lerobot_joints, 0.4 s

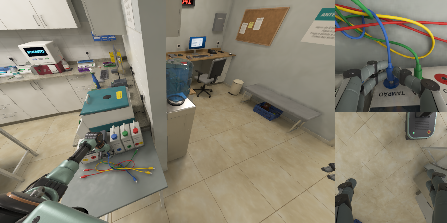R joints 16 93 108 -82 104 109, 394 -488 1302, 0 0 -100, 0 100 0, 126, tips 0 -75 146, 12 74 147, -12 74 147. L joints 5 41 68 42 -75 -77, 425 552 878, 5 2 -100, -47 88 0, 6, tips 0 10 143, 12 -13 145, -12 -13 146. Torso joints 883. Base. Head 15 40. Camera 134 21 1655, 74 20 -64, 26 -97 0
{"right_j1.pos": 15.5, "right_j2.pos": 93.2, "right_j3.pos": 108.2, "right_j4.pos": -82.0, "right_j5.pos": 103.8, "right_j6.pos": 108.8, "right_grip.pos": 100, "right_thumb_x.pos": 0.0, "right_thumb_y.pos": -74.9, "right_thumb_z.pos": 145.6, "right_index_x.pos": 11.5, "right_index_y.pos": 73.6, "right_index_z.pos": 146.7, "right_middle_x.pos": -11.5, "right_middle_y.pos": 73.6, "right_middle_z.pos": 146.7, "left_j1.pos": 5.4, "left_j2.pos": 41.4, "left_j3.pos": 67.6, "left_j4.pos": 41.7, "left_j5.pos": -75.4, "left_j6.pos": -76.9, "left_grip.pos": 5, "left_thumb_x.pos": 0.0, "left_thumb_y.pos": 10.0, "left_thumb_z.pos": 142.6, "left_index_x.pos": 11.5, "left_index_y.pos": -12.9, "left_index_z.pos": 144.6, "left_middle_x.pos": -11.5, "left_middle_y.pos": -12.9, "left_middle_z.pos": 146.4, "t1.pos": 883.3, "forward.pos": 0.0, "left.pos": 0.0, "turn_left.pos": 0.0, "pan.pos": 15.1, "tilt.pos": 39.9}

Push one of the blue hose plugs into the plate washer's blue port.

{"right_j1.pos": 13.1, "right_j2.pos": 96.3, "right_j3.pos": 108.1, "right_j4.pos": -79.9, "right_j5.pos": 100.6, "right_j6.pos": 108.3, "right_grip.pos": 100, "right_thumb_x.pos": 0.0, "right_thumb_y.pos": -74.9, "right_thumb_z.pos": 145.6, "right_index_x.pos": 11.5, "right_index_y.pos": 73.6, "right_index_z.pos": 146.8, "right_middle_x.pos": -11.5, "right_middle_y.pos": 73.6, "right_middle_z.pos": 146.8, "left_j1.pos": 7.5, "left_j2.pos": 40.8, "left_j3.pos": 65.2, "left_j4.pos": 40.9, "left_j5.pos": -75.2, "left_j6.pos": -78.2, "left_grip.pos": 0, "left_thumb_x.pos": 0.0, "left_thumb_y.pos": -22.0, "left_thumb_z.pos": 120.2, "left_index_x.pos": 11.5, "left_index_y.pos": 12.1, "left_index_z.pos": 131.6, "left_middle_x.pos": -11.5, "left_middle_y.pos": 17.7, "left_middle_z.pos": 129.5, "t1.pos": 883.3, "forward.pos": 0.1, "left.pos": 0.1, "turn_left.pos": 0.0, "pan.pos": 15.0, "tilt.pos": 39.9}
